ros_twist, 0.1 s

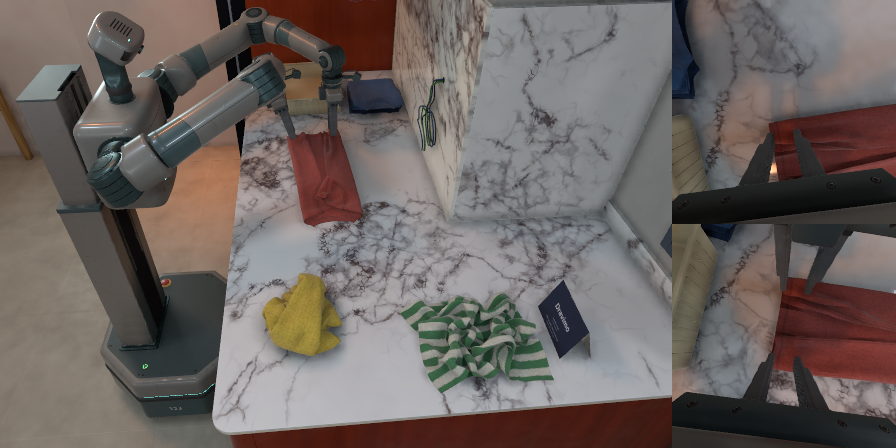R 491 278 36, 25 3 -97, 9 -100 0, 34. L 635 289 36, 0 0 -100, 9 -100 0, 34. Base. Camera 538 -1262 959, 5 75 -66, 100 -7 -1

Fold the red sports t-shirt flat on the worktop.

right_twist: {linear: {x: 0.002, y: 0.000, z: -0.034}, angular: {x: 0.00, y: 0.00, z: 0.00}}
right_gripper: {position: 0.034}
left_twist: {linear: {x: 0.001, y: 0.005, z: -0.046}, angular: {x: 0.00, y: 0.00, z: 0.00}}
left_gripper: {position: 0.034}
cmd_vel: {linear: {x: 0.000, y: 0.000}, angular: {z: 0.00}}
